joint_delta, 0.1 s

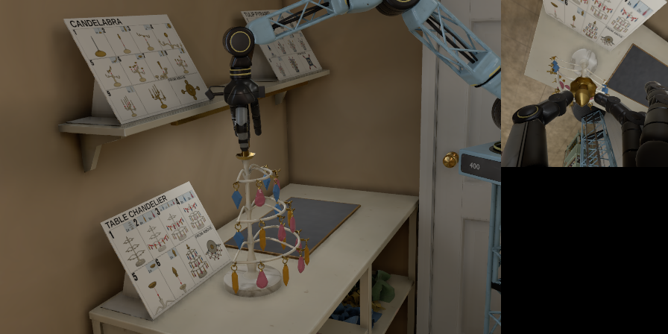R joints 36 40 17 70 -11 72 103, 770 -358 445, -1 1 -100, -55 -84 0, 37, tips 0 -32 176, 30 109 168, 0 28 177, -30 111 167. Torso joints 652. Base. Camera 1505 1060 788, -45 -85 -26, -88 48 -5

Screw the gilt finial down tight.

R534508559498463506293501t500500500i500512491m500501501r500511492 B500500500
